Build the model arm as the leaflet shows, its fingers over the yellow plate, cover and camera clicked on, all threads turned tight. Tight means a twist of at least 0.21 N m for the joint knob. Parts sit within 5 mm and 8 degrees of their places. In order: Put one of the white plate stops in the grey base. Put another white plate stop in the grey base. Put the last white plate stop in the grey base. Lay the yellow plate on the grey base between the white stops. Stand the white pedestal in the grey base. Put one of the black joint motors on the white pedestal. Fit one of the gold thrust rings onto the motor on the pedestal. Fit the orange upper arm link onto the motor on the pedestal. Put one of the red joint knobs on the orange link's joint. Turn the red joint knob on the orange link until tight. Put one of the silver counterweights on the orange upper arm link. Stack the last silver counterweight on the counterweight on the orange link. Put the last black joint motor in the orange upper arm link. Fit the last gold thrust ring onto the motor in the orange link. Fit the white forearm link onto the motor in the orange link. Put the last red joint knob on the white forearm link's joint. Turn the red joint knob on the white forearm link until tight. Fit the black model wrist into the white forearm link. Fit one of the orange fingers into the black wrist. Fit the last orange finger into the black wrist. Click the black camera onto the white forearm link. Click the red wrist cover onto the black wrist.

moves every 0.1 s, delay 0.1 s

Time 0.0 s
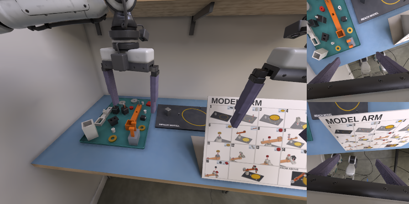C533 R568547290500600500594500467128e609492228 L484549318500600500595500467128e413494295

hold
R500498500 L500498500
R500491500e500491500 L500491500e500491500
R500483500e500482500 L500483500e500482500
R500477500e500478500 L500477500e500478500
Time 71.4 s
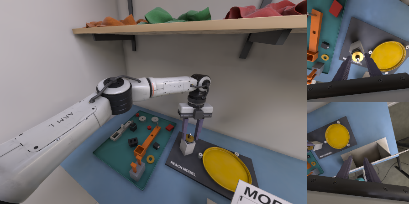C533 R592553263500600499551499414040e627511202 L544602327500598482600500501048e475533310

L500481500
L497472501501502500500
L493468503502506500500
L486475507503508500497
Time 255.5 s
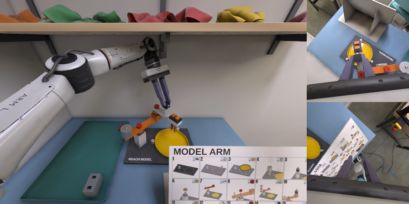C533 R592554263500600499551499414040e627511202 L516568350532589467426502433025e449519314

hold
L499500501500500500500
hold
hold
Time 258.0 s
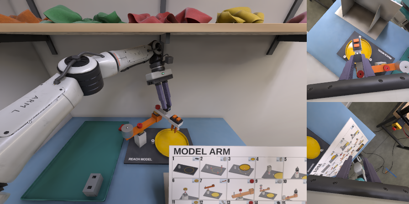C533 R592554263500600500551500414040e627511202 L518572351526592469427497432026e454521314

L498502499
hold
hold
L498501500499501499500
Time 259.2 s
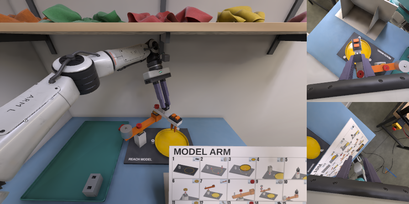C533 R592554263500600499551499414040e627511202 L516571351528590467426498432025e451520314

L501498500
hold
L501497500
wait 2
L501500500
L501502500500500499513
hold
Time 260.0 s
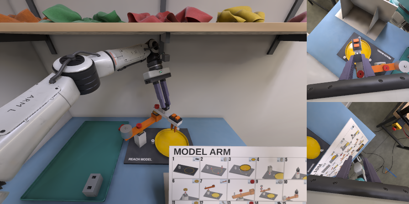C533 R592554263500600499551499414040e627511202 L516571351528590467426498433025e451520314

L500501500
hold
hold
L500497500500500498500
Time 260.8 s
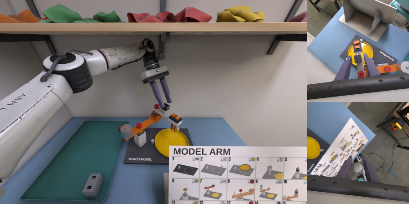C533 R592554263500600499551499414040e627511202 L516568351537587467426506433042e446519315

L480505512501496499500
L469513517501494502500
L460518521501492503516
L457522522501491504500
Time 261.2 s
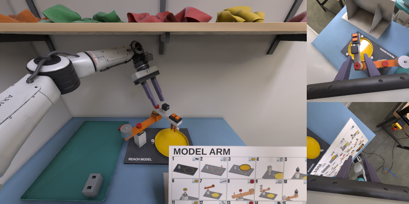C533 R592554263500600500551500414040e627511202 L505571357542586471432509428042e436520315

L458525520501491504500
L459528517500491504500
L459531513500491504500
L458532510501491505500
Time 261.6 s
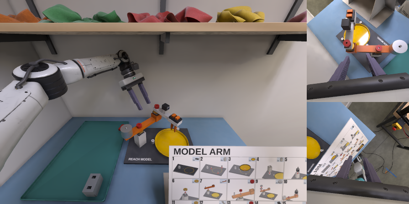C533 R592554263500600500551500414040e627511202 L484584366540589478443505418058e422526314

L458532507501491504500
L458531505500491504500
L458531504500491504500
L458532503500491504500
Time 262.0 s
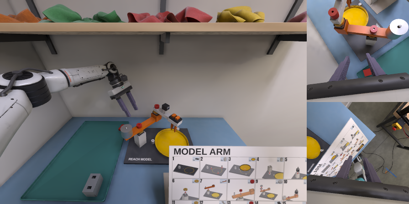C533 R592554263500600500551500414040e627511202 L466599369537592484455503411058e410531311

L460534503500492504500
L467536503500492504500
L474536502500493504500e493509498
L485531501500496503500
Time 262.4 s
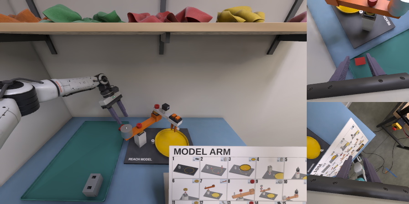C533 R592554263500600500551499414040e627511202 L452613370533593488465500406058e405535308

L495524500
L500513500
L500504500
L500500500
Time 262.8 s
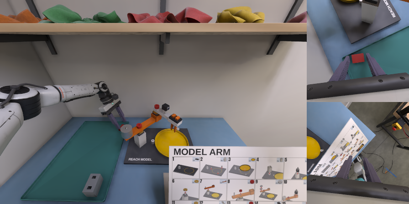C533 R592554263500600499551499414040e627511202 L449621370532594489467500405058e404538309

hold
L500501500
L500507501500499500500
L500514501
L500517500
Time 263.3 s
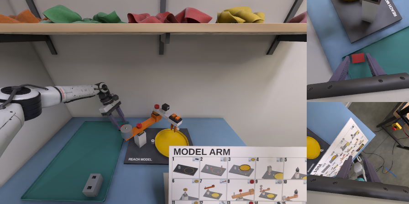C533 R592554263500600499551499414040e627511202 L449625370532594489468500405058e405540309

L500515501
L500509500
hold
hold
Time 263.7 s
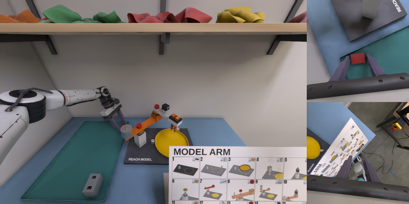C533 R592554263500600499551499414040e627511202 L449629370532594489468500405058e406542309

L500500500500499500460
L500500501500499500460
L500499500500500500460
hold
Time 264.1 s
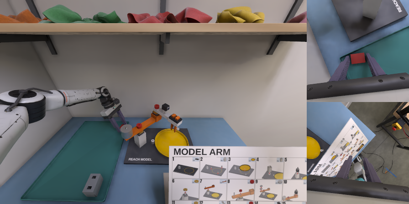C533 R592554263500600499551499414040e627511202 L449629370532594489469500405057e406542309

L500500500500500500460
L500500500500500500490
L500500500500500500490
L500500500500500500490
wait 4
L500488500
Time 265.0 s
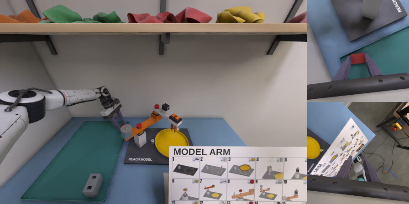C533 R592554263500600499551499414040e627511202 L449629370532594489469500405047e406542309

L500474500500501500500
L499465497500507500500
L499464493500515500500
L497467484500525500500
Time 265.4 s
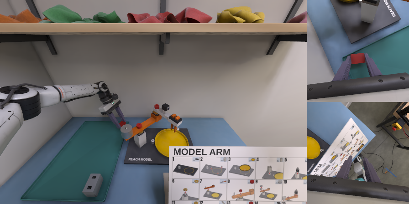C533 R592554263500600499551499414040e627511202 L449619370532594488465500406047e404538308

L495471475499534500500
L493475470499538500500
L494479467500538500500e496487497
L492481466500538500500
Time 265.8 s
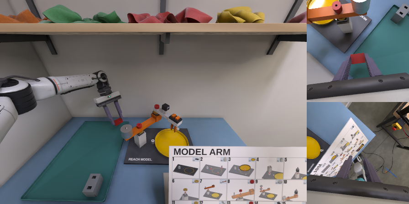C533 R592554263500600499551499414040e627511202 L447606360523594475426500433047e403533308

L492481466499538500500
L493482467499538500500
L495482467499538500500
L500481468499537500500
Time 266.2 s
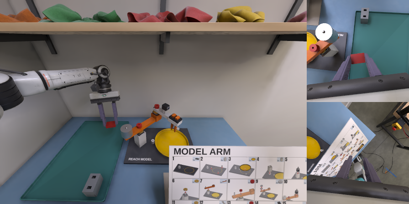C533 R592553263500600499551499414040e627511202 L443597345505594467401501486047e399527304

L504481470499537500500
L510482473499538500500e504486499
L516483476500538500500e510486503
L521484479499537500500e515488506
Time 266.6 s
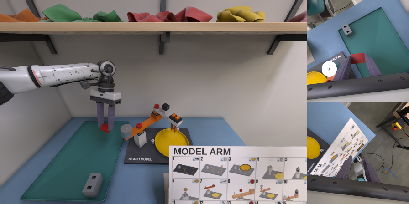C533 R592553263500600499551499414040e627511202 L446588330483594471414500550047e399521303

L525485483499537500500e521481507
L528487487499537500500e525478507
L531488490500537500500e528476505
L533490493500538499500e529479504
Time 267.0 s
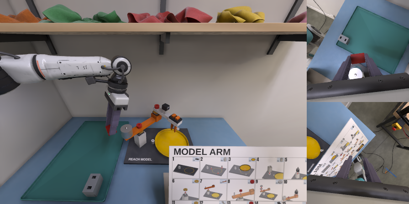C533 R592554263500600499551499414040e627511202 L457582323469594485456500590047e410512306

L534491495499538499500e528485505
L535491496499537500500
L536491496500537500500
L536492496500537499500
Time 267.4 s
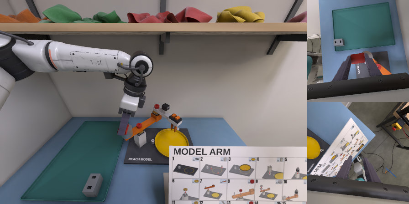C533 R592554263500600499551499414040e627511202 L473577321466594504513501599047e423507308

L536492496499538499500
L537492497499538500500e521493501
L538492497500537500500e520493500
L539492498500537499500e517497500
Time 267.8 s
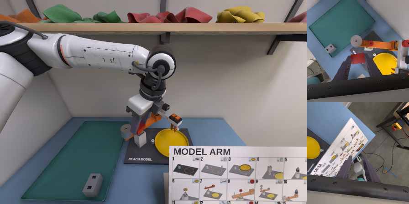C533 R592554263500600499551499414040e627511202 L489574319474594522566501575047e433504308

L539492500500538499500e515500501
L539493502500538500500e513502502
L539494505499538500500e511503502
L538495511499538500500
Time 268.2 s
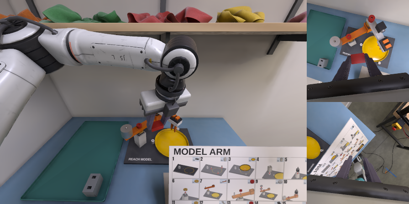C533 R592554263500600499551499414040e627511202 L505570319488594531595501533047e439504309

L535497517500538499500
L528501524500538499500
L521503530500538499500e491523510
L517505533501538500500
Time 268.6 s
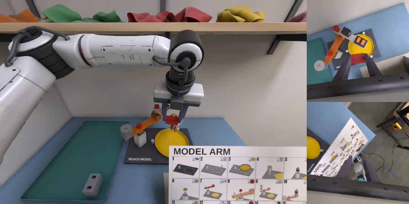C533 R592554263500600500551499414040e627511202 L520569326507595532597501475047e440509311

L514506531501536500500
L510507522501526500500
L505507513501515500500
L502505506501507500500
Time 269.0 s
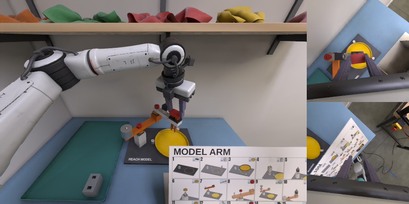C533 R592554263500600500551499414040e627511202 L526572339522595524572501431047e438518314

hold
hold
hold
L500500499
L501501499500500499500
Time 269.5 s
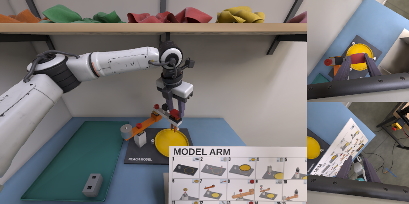C533 R592554263500600499551499414040e627511202 L527573340523594523568502426047e437520315

L501503499
L500504500
L500505500
L500506499
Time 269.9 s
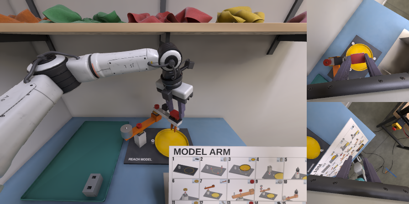C533 R592554263500600499551499414040e627511202 L527575340524594523568501426047e437521315

hold
L499501500
hold
L500500500
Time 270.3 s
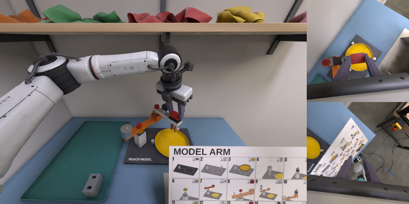C533 R592554263500600499551499414040e627511202 L527576340524594523568501426047e437521315

L501501500
L502506501500499501500
L503512501500499502500
L504513501500499503500
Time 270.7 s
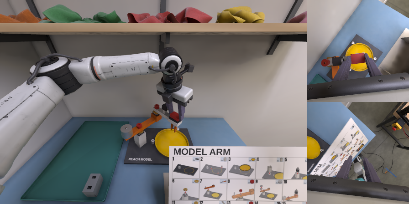C533 R592554263500600499551499414040e627511202 L528578340523594524568502427047e437521315

L503515501500499504500
L503517502
L503517502499500502500
L502516502
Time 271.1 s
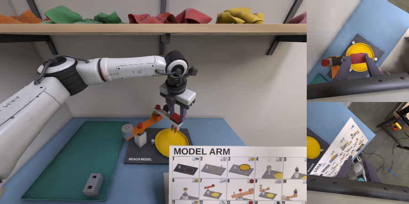C533 R592554263500600500551500414040e627511203 L529580341519595525569506428047e443522316

L501514502
L498506501498500498500
L495498500498501496500
L496496500499500496500
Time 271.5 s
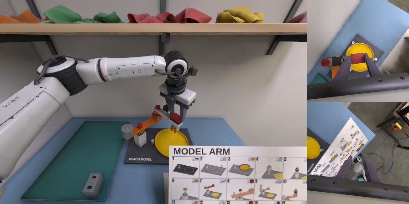C533 R592554263500600500551500414040e627511202 L528579340520595524569504427047e441522316

L498495500
L500493500
L500492500
hold
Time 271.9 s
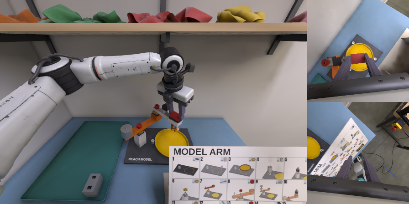C533 R592554263500600499551499414040e627511202 L528577340522595524569502427047e438521315

L500498500
hold
hold
L500502500500500499500
L500505500501500499510
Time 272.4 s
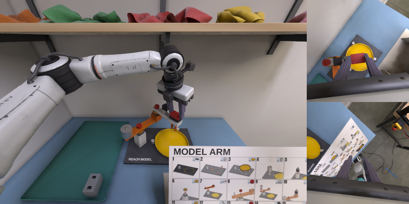C533 R592554263500600499551499414040e627511202 L528576340523594524569502427047e438521315

L500505499501500499509
hold
hold
L500500500
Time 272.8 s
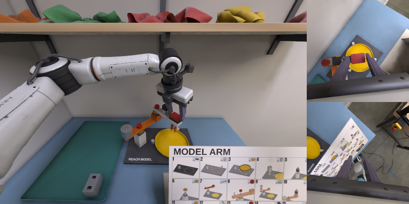C533 R592554263500600499551499414040e627511202 L528577340524594525569502427056e437522315

hold
L500499500499499500500
L500490501499496501500
L500481501500491501500
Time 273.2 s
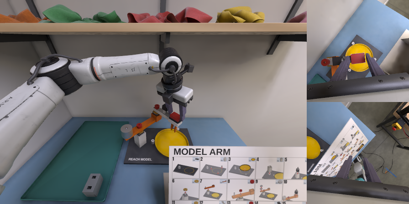C533 R592554263500600499551499414040e627511202 L528577340523594524570501429056e437522315

L500484501500480500500
L499492502500470500500
L499496503501465500500e522485494
L500497501501464500500
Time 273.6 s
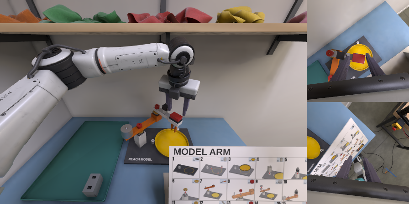C533 R592554263500600499551499414040e627511202 L527571341513594531590502457056e443516314

L500499500501464500500
L500502501501464500500
L499504500501465500500
L497505499501465500500
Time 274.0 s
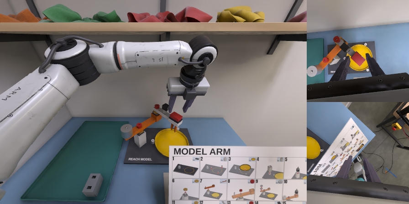C533 R592553263500600499551499414040e627511202 L527571341492594534598502518056e458512310

L497505499501465500500
L497505498501466500497
L498506498501473500497
L499507499500482500497
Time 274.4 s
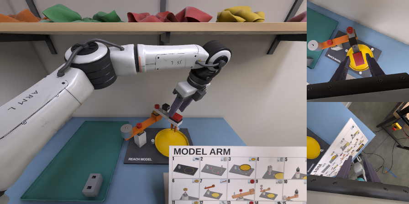C533 R592554263500600499551499414040e627511202 L526573340477593528580502560056e466513308

L499510500500492500497
L500514500500498500497
L500519500
L500522500
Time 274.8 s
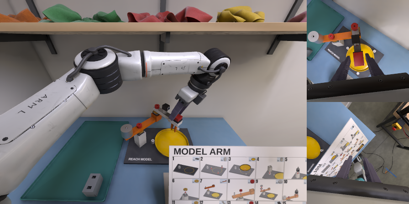C533 R592553263500600499551499414040e627511202 L526578340474593525572502569053e470516308

L500520500
L500515500500500500460
L500509500500500500460
L500504500500500500490
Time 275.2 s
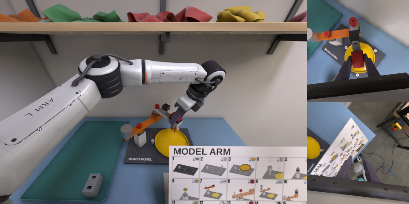C533 R592554263500600500551499414040e627511202 L526586340474593525572502569040e470520309

L499503500500500500490
L499503500500500500490
hold
hold
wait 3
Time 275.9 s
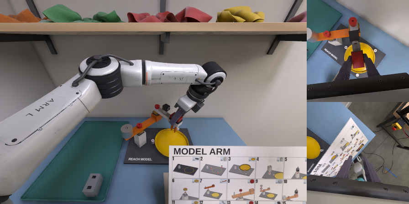C533 R592554263500600500551499414040e627511202 L526586340474593526573502569040e470520309

L498496500499499497500
L496489500498499494500
L493485499498499492500
L493484498499501493500
